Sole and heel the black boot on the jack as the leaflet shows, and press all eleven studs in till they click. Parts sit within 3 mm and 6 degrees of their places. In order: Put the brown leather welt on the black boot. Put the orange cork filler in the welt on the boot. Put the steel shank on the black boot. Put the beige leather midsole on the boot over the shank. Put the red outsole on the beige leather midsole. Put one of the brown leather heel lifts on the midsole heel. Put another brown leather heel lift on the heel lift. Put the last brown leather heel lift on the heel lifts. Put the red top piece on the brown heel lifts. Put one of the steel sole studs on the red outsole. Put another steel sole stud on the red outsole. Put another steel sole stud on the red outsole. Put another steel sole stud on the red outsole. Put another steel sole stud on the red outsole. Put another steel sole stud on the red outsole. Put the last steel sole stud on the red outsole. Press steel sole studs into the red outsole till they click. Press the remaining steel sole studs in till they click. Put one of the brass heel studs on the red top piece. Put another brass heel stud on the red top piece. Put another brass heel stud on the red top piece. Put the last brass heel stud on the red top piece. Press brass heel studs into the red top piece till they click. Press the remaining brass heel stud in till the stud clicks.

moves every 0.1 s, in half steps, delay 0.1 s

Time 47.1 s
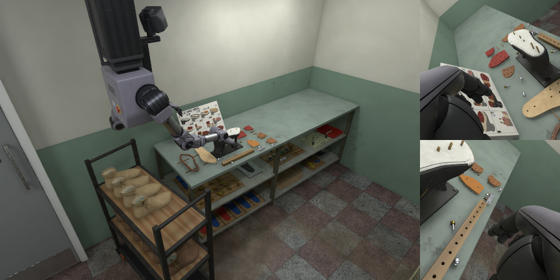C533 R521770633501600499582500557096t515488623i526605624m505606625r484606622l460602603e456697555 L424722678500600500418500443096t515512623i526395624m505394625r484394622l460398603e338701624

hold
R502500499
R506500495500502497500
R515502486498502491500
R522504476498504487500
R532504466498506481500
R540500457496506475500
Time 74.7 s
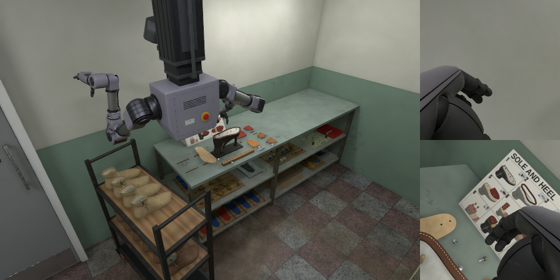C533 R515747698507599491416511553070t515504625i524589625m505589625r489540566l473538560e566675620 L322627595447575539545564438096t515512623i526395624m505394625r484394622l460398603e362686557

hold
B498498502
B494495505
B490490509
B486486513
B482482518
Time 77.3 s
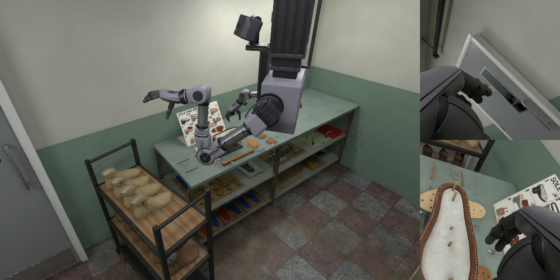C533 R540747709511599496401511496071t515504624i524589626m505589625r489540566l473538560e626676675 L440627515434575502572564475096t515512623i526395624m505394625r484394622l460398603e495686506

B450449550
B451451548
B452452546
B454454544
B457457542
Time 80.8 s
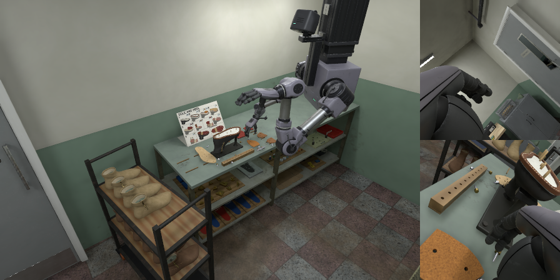C533 R578793722500600494417497444071t515504624i524589626m505589625r489540566l473538560e652694713 L537627507439575476577564506096t515512623i526395624m505394625r484394622l460398603e591686521

hold
hold
hold
R505510484503498500500t500498500i500502500m500502500
R509520466506498501500t500495500i501505500m500506500
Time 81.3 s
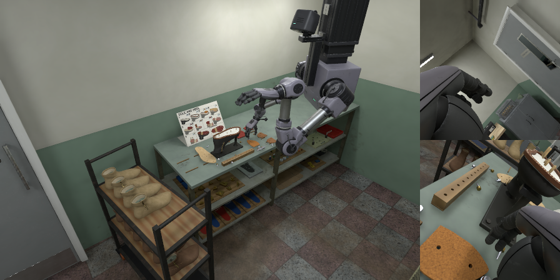C533 R578795722500600495417497444071t515504624i524589626m505589625r489540566l473538560e651695712 L537627507439575476577564506096t515512623i526395624m505394625r484394622l460398603e591686520

R514534452506498501500t500491500i501509500m500509500
R515538453506498501500t500490500m500510500
R510538467504498502500i501507500
R505536481503498500500
R501526494
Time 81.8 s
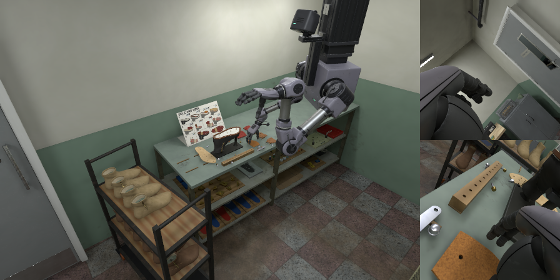C533 R581802713499600499419499442093t515493624i525600626m505600625r489540566l473538560e654700705 L537627506439575476577564506096t515512623i526395624m505394625r484394622l460398603e591686521

R502516499
R501508502
R500504500
hold
hold
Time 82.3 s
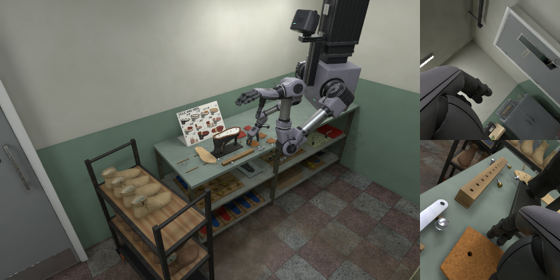C533 R581807712499600499419499442094t515492624i526602626m505601625r489540566l473538560e651702702 L537627507439575476577564506096t515512623i526395624m505394625r484394622l460398603e591686521

Rt500501500i500499500m500498500
Rt500505500i500496500m500495500
Rt500508500i499493500m500491500
Rt500510500i499491500m500490500
Rt500510500i499490500m500489500
Rt500511500i499490500m500489500
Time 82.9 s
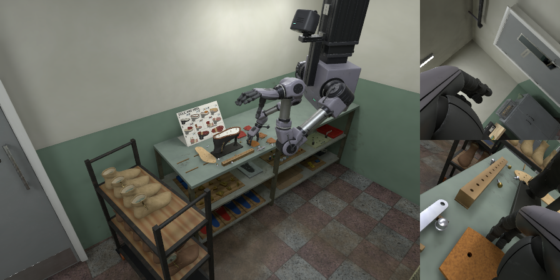C533 R582807712500600499419499442076t515501624i525592626m505591625r489540566l473538560e651702702 L537627507439575476577564506096t515512623i526395624m505394625r484394622l460398603e591686521

Rt500504500i500501500m500499500
Rt501513501i500499501m500497500r500500497l500500498
Rt501522500i500495501m500494499
Rt501522500i499491501m500490499r500500497l500500497
Ri499489500m500488498r500500497
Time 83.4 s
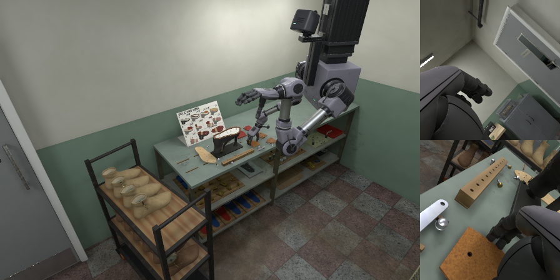C533 R582807712500600499419499442074t515504625i525593626m505592625r489540564l473538558e651702702 L537627507439575476577564506096t515512623i526395624m505394625r484394622l460398603e591686521

Rr500500497l500500498
Rm500488499r500500497l500500498
Rm500489499r500500497l500500498
hold
R500498500r500501497l500501498
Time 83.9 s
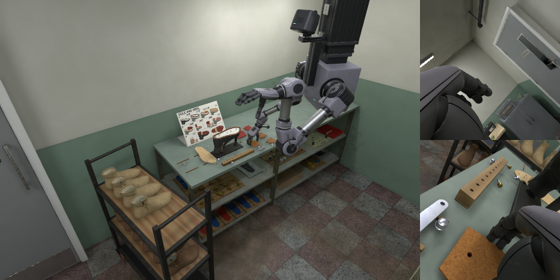C533 R582807712500600499419499442073t515503625i525592626m505591625r489540559l473538555e651702702 L537627507439575476577564506096t515512623i526395624m505394625r484394622l460398603e591686521

R500488500
R500476500
R499460496500504500500r500501499l500501498
R499446488500510500500
R499438478500520500500
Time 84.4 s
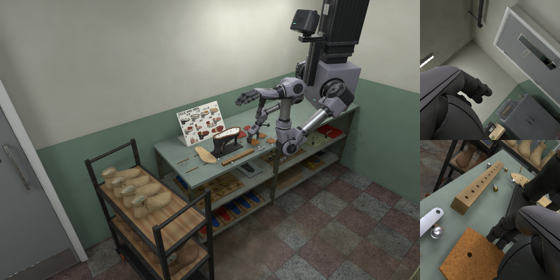C533 R581800711500600500418499443073t515503625i525592626m505591625r488542557l473539552e656700705 L537627507439575476576564506096t515512623i526395624m505394625r484394622l460398603e591686520

R497434467500528500500
R493426458500534500500
R492426456498538501500
R489428456500540503500
R487432460501538502500
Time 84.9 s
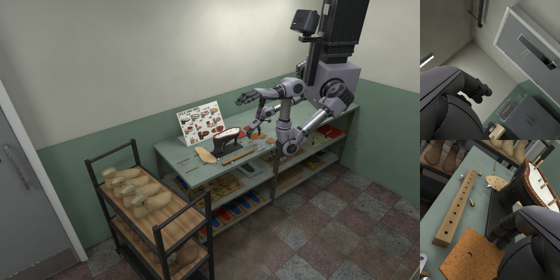C533 R580780701500600499404499471073t515503625i525592626m505591625r488542556l472539551e674694706 L537627507439575476577564506096t515512623i526395624m505394625r484394622l460398603e591686520

R482436463500538500500
R477438470500540500500
R475446474500540500500
R471452479500538500500
R464456482500540500500
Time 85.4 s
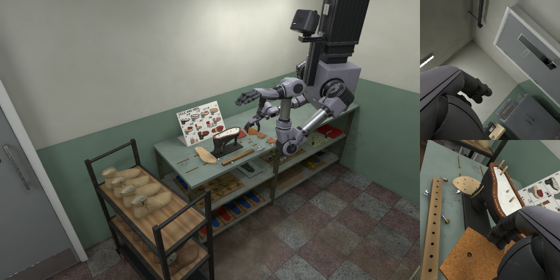C533 R575766694499600499400499502073t515503625i525592626m505591625r488542556l472539551e678697700 L537627507439575476576564506096t515512623i526395624m505394625r484394622l460398603e591686520

R462460486500540500500
R460466490500538500500
R456470496500538500500
R450476500500538500500
R445482504502538499500
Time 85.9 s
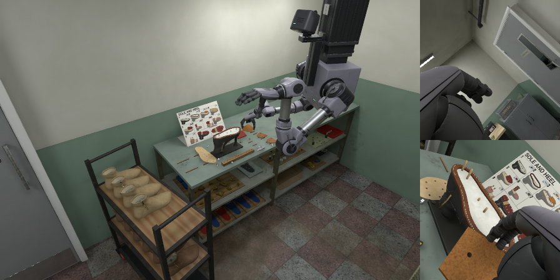C533 R565757692499600499407499536073t515503625i525592626m505591625r488542556l472539551e671707687 L537627507439575476576564506096t515512623i526395624m505394625r484394622l460398603e591686521

R442488506502538499500
R437490510500540500500
R434494515500540500500
R433498521502538499500
R439502519502534499500
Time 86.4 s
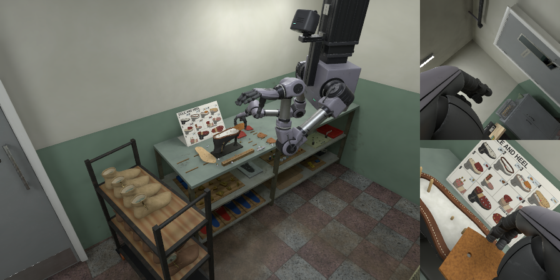C533 R548754695499600499427500568073t515503625i525592626m505591625r488542556l472539551e647715674 L537627507439575476576564506096t515512623i526395624m505394625r484394622l460398603e591686521

R442504516500530500500
R457514513500524500500
R470526510503516500500
R485528507503510500500
R496522501
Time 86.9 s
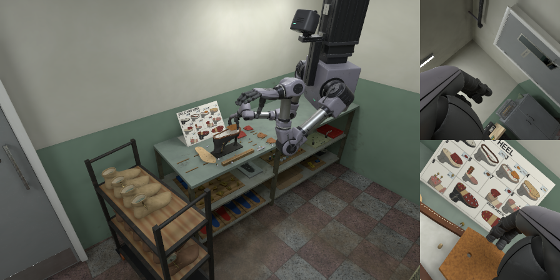C533 R537759698499600500441500581073t515503625i525592626m505591625r488542556l472539551e634715669 L537627507439575476576564506096t515512623i526395624m505394625r484394622l460398603e591686521

hold
hold
R500500500
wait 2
R499504498
R499508498t502521499r500501499l500501499
